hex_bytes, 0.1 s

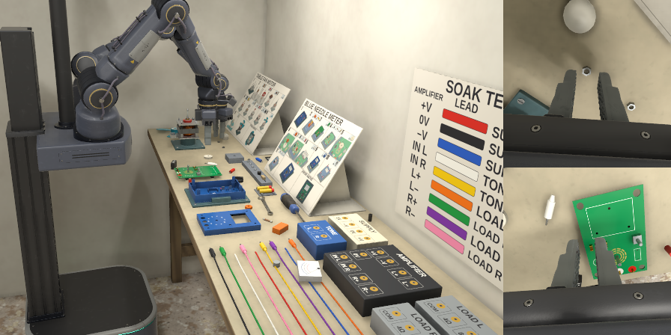R -139 531 1763, 0 100 0, 16 0 -99, 16. L -119 611 2125, -1 100 0, 81 0 -59, 23. Base. Camera 646, 1 34 94, 100 -3 0

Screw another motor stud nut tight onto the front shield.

800800800800800800DA58017FF84E800800800CB6800800800
